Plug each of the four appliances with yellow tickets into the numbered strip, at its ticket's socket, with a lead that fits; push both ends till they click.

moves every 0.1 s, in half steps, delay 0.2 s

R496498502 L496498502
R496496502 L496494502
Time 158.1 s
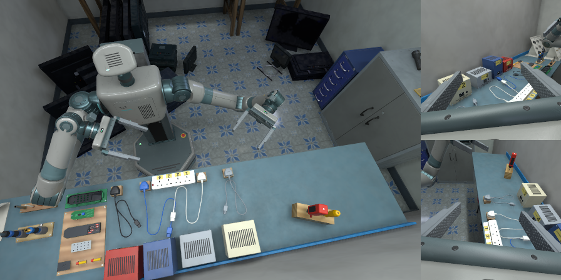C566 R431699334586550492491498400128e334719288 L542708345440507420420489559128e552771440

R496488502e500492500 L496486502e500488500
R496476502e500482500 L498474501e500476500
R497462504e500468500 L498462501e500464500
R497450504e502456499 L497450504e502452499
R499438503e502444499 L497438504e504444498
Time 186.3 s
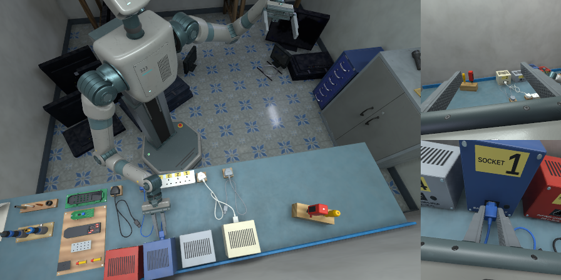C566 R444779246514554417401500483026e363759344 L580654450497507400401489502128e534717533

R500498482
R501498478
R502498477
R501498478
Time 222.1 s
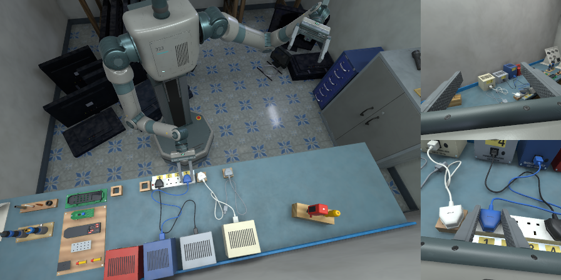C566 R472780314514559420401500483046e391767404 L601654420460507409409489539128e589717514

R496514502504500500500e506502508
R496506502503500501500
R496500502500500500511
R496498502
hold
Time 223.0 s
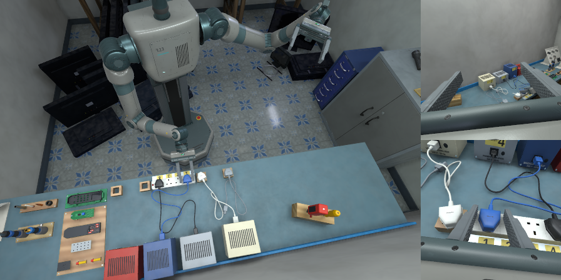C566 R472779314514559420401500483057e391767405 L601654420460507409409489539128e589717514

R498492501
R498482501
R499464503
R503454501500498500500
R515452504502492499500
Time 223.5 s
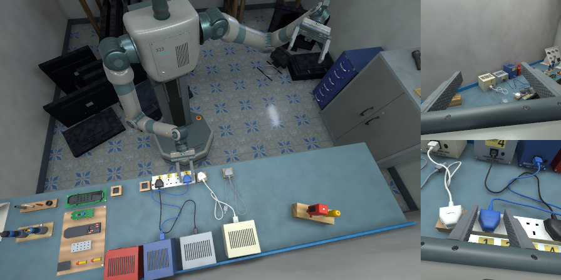C566 R472778314514559420401500483057e392767404 L601654420460507409409489539128e589717514

R531460505502486499512
R553468509503476501500
R569476512503468501500
R580484516503464501500
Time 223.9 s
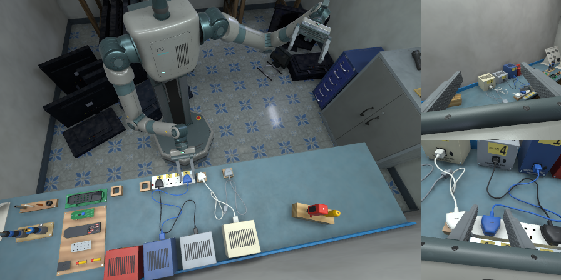C566 R475771314517559421402500479057e394766400 L601654420460507409409489539128e589717514

R582490515502464499500e513490461
R571504515502468499500e509492472
R556516511502474499500e504494480
R535524508502482499500e498498490
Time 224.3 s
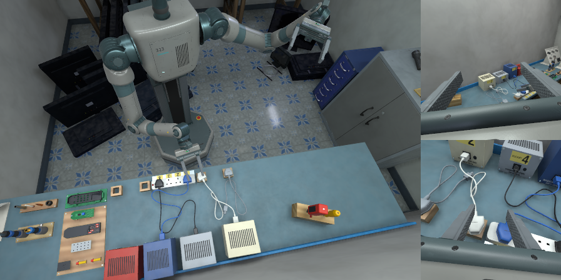C566 R488769316531560427408500461069e396765394 L601654420460507409409489539128e589717514

R518524505
R504516503
hold
hold
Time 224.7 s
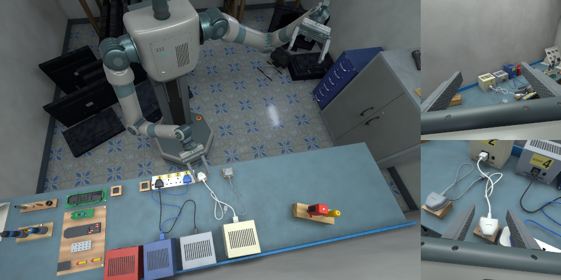C566 R494772317538561430412500452069e395765393 L601654420460507409409489539128e589717514

R498500501
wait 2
R497504499
R497510499
R495520498500498500500
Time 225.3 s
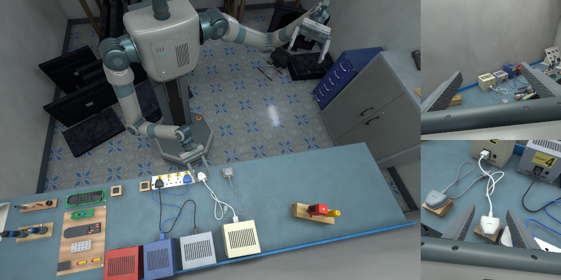C566 R494773318539561431412500452069e395765393 L601654420460507409409489539128e589717514

R496528500
R496528500
R498524501
hold
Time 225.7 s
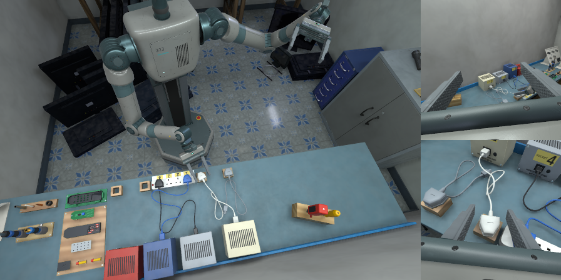C566 R494777317539561431413500451069e393765393 L601654420460507409409489539128e589717514

R498506501
hold
hold
R498498501500500500460
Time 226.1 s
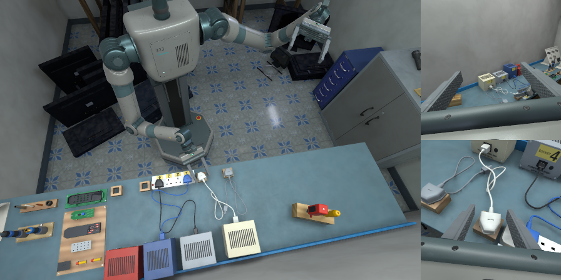C566 R494779317539561431413500451069e393765394 L601654420460507409409489539128e589717514

R498498501500500500460
R498498501500500500460
R498498501500500500490
R498498501500500500490
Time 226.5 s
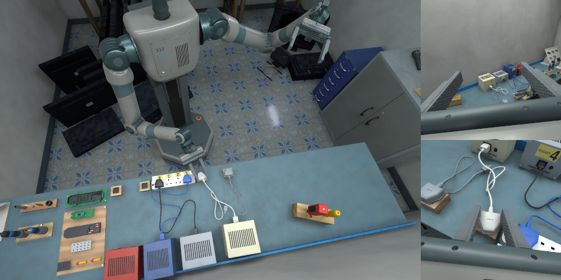C566 R494779317539561431413500451045e393765394 L601654420460507409409489539128e589717514

R498498501500500500490
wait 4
R498494501499502498500
R498486501499508498500
R496472500499516498500
R496460500500526500500
R493446499500534500500e585504527
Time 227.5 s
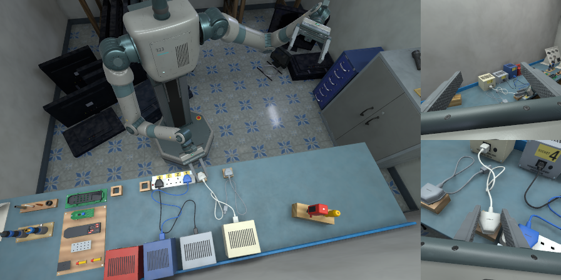C566 R494778317536561429411500454045e395765395 L601654420460507409409489539128e589717514

R493438499500542500500
R486434498499544498500
R477440498500542500500
R463452495500532500500
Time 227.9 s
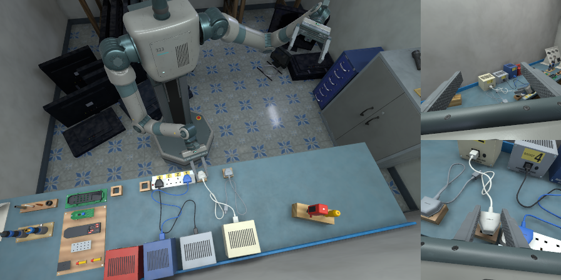C566 R493770317524561425405500470045e409766399 L601654420460507409409489539128e589717514

R446468492500520500500
R421482486
R399492483498500501500
R380496479498496501500e395506496
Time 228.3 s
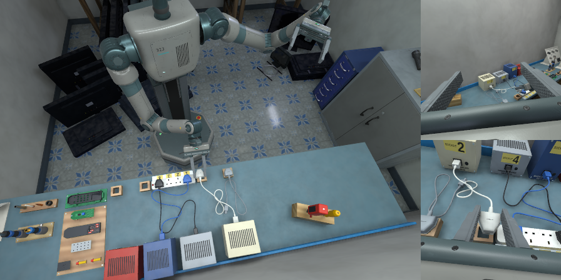C566 R488763316511561422401500486045e412765400 L601654420460507409409488539128e589717514

R375498479
R385504481500496500500
R409512485
R439530491
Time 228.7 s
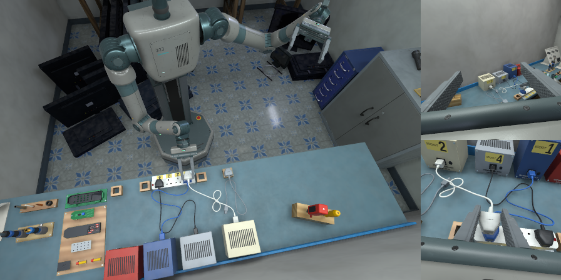C566 R470763312512561421401500485045e395766399 L601654420460507409409489539128e589717514

R465544496
R484546499
R491540500e482502519
R496526500e491502513
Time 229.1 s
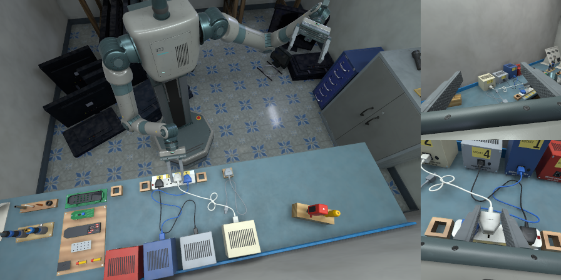C566 R460769310513561422401500484045e385766401 L601654420460507409409489539128e589717514

R496512502500498500500e497502508
hold
hold
hold
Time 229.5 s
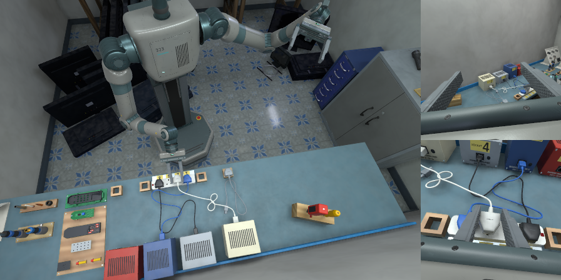C566 R460772310514561422401500483045e383766403 L601654420460507409409489539128e589717514

hold
R498500501
R497502499
R497506499
R496508500
R496510502
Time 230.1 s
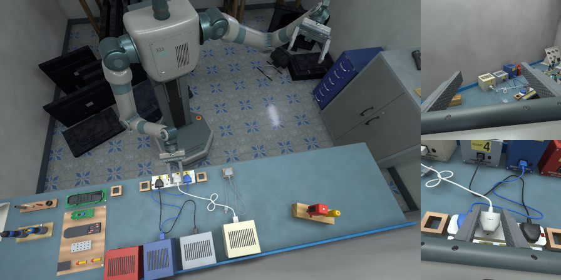C566 R460772310514561422401500483045e383766403 L601654420460507409409489539128e589717514

R496510502
R498512501
R498512501
hold
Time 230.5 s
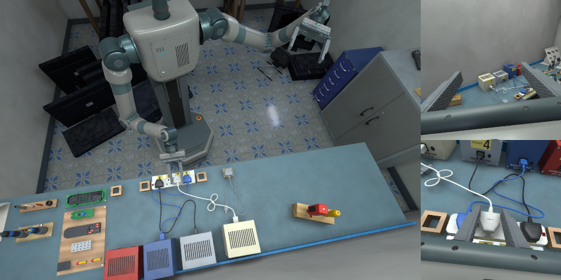C566 R460774310514561422401500483045e383766403 L601654420460507409409489539128e589717514

hold
hold
hold
R496500502500500500512
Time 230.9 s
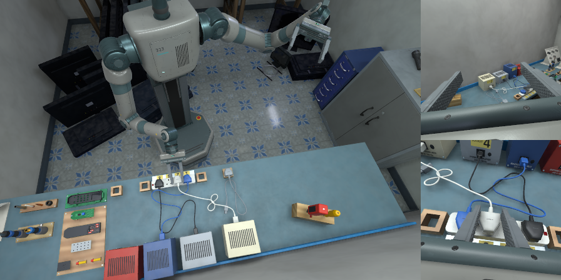C566 R460776310514561422401500483045e382766404 L601654420460507409409489539128e589717514

hold
hold
hold
R498494501
R498486501
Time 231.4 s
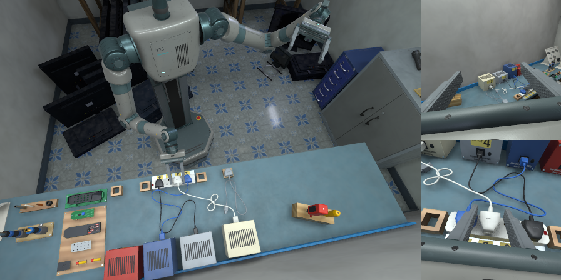C566 R460776310513561422401500483057e382766404 L601654420460507409409489539128e589717514

R498478501
R497474504
R498478510
R496486515
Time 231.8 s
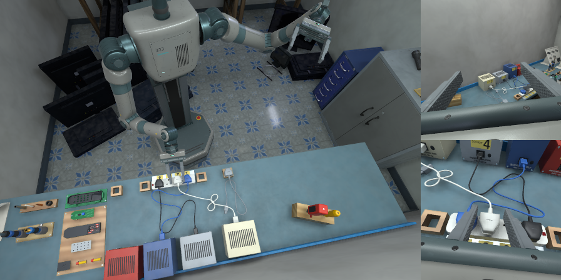C566 R460773310513561422401500483057e383766403 L601654420460507409409489539128e589717514

R495494518500500500460
R496502515500500500460
R496508511500500500473
R498514505
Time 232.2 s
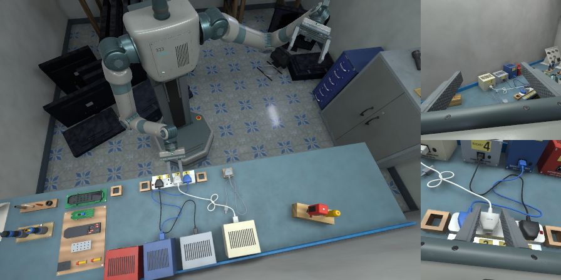C566 R459772313513561422401500483017e383766404 L601654420460507409409489539128e589717514

R496520502
R498522501
R496528502
R496530502
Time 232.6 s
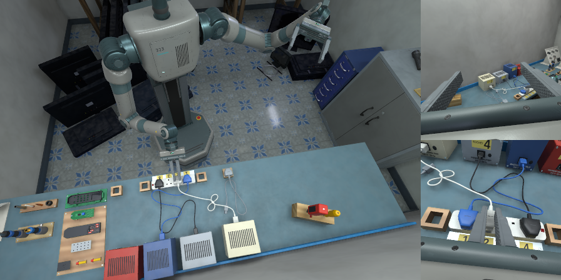C566 R459774313513560421401500483016e382766405 L601654420460507409409489539128e589717514

R496532502e498502514
R496536502
R498532501
R496532502
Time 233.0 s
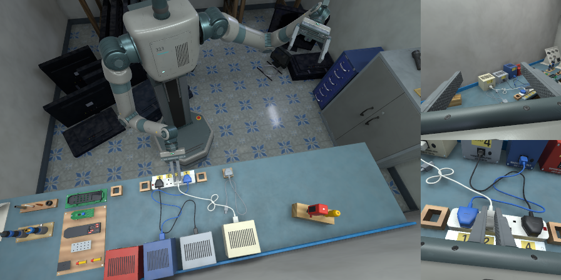C566 R459776313514559420401500483016e381766407 L601654420460507409409489539128e589717514

hold
hold
hold
R496522502
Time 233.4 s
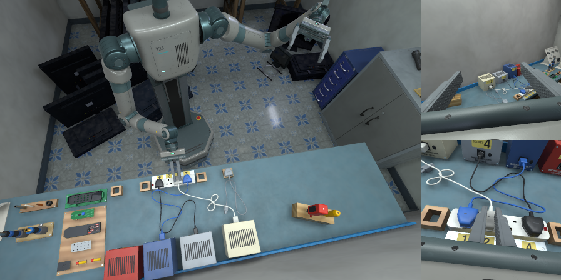C566 R459776313514557419401500483016e381766407 L601654420460507409409489539128e589717514

R497510504
R501488502
R507468501
R530460504
R555462510502500499540
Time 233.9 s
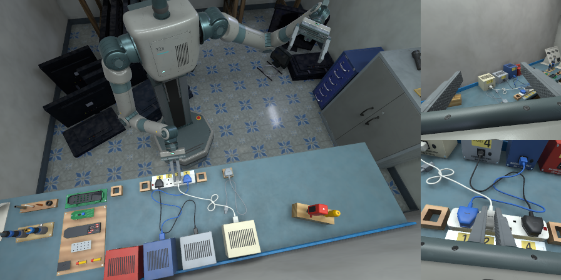C566 R459776313513560421401500483016e382766406 L601654420460507409409489539128e589717514

R588476514502500499540e598506492
R613486516500500500532
R632490518
R641490518
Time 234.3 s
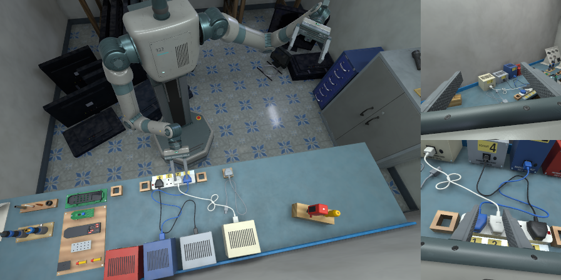C566 R472770315514561422401500483064e395767403 L601654420460507409409489539128e589717514

R644490519
R644488521
R644490521
R646488520e615466467
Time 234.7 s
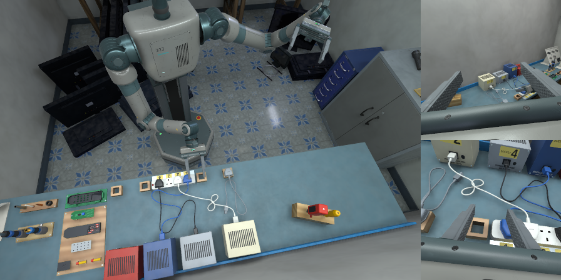C566 R492769317513561422401499483068e416765402 L601654420460507409409488539128e589717514

R644490519e600456436
R636492518e588448415
R613506516e571450425
R588518514e553456438
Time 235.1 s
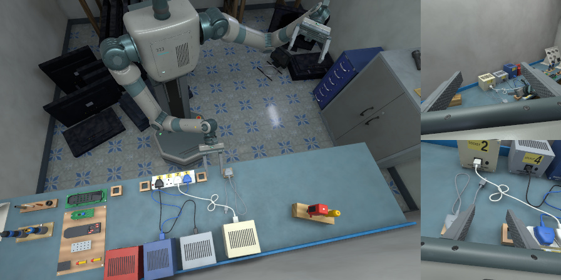C566 R516768321513560421401499483068e433759395 L601654420460507409409489539128e589717514

R555528510e531472461
R527530505
R508522503
hold
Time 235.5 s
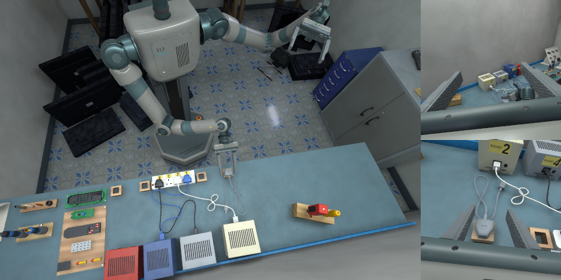C566 R531771323513560421401499483068e440754387 L601654420460507409409489539128e589717514

hold
R498500501
hold
hold
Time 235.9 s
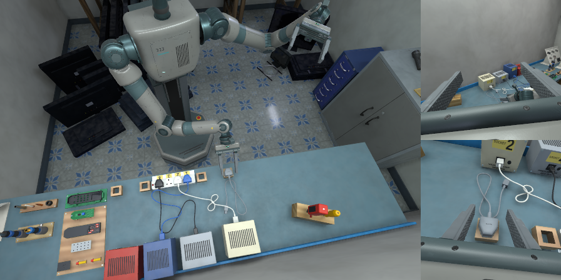C566 R531773323514561422401500483068e440754387 L601654420460507409409489539128e589717514

R498504501
R498510501
R498520501
R496526502
R496526502
R496522502
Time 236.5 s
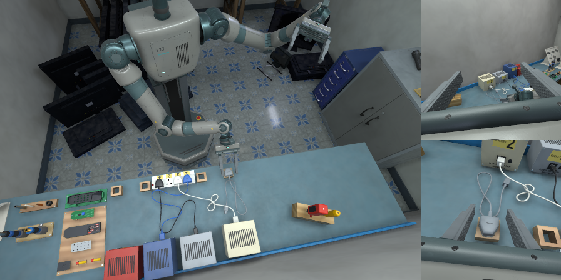C566 R531775323514561422401500483068e440754387 L601654420460507409409489539128e589717514

R498512501
R498506501
hold
hold
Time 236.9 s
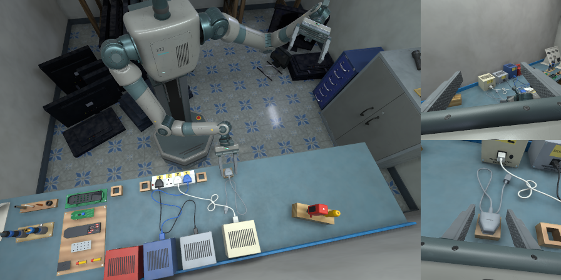C566 R531779323514561422401500483068e439755388 L601654420460507409409489539128e589717514

R498498501500500500460
R498498501500500500460
R498498501500500500460
R498498501500500500490
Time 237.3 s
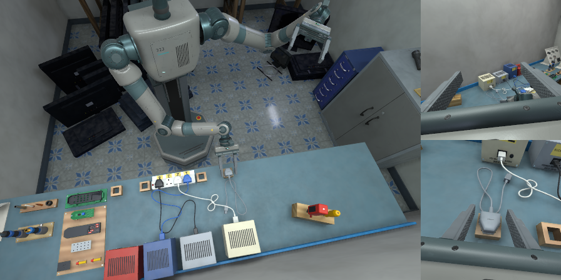C566 R531779323513561422401500483047e439755388 L601654420460507409409489539128e589717514

R498498501500500500490
R496498502500500500490
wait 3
R497498499
hold
hold
R498488501
R496474502
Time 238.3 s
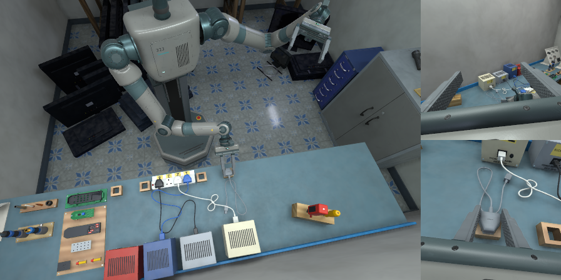C566 R531779323513561422401499483045e439754388 L601654420460507409409489539128e589717514

R497448504
R495428504
R488418503500502500500
R476424500
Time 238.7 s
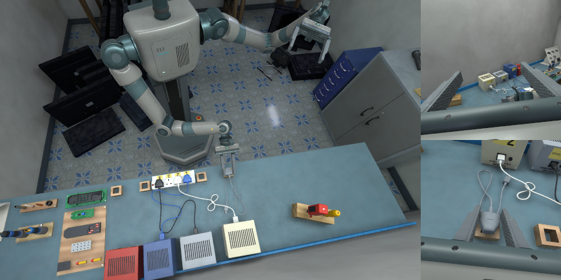C566 R531773323514561422402500483045e440754387 L601654420460507409409489539128e589717514

R449444495
R422466488
R392484482
R373492478
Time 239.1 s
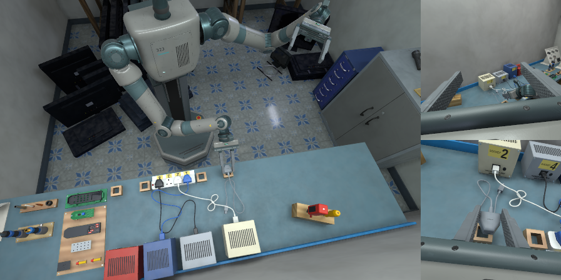C566 R525763322513561422401500483045e437754385 L601654420460507409409489539128e589717514

R359496477
R357498476e379526492
R355498477
R357498476
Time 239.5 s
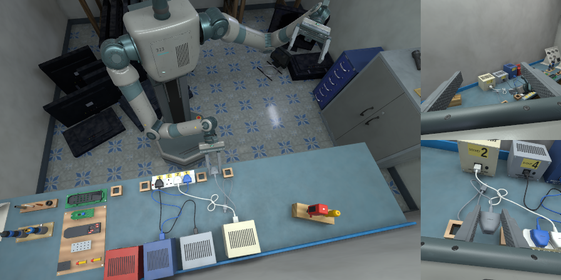C566 R504763319513561422401500483045e419758382 L601654420460507409409489539128e589717514

R356498474
R356500474
R354498475
R354498475e362488502
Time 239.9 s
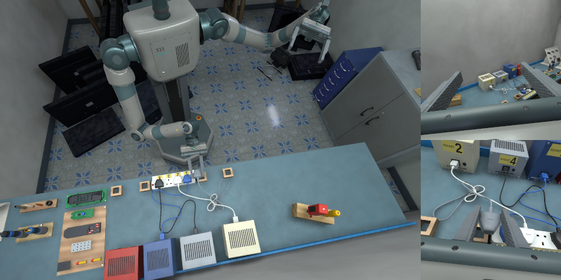C566 R481763314513561422401500483045e398760381 L601654420460507409409489539128e589717514

R359498477e364482506
R366500478e370476510
R388504482
R410512487
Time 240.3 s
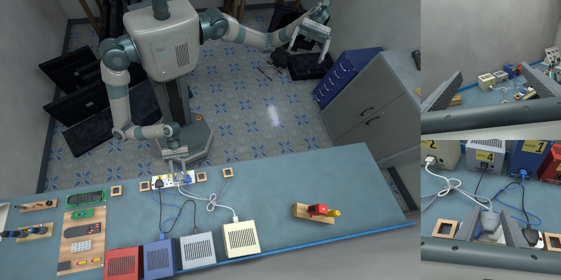C566 R459763310513561422401500483045e375758381 L601654420460507409409489539128e589717514

R441530492
R467544495
R486548498
R494542501
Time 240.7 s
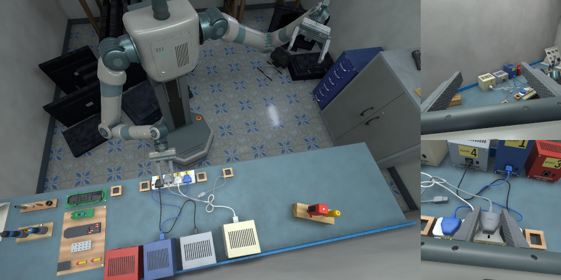C566 R447767308513561422401500483045e362754384 L601654420460507409409489539128e589717514

hold
R496512502
hold
hold
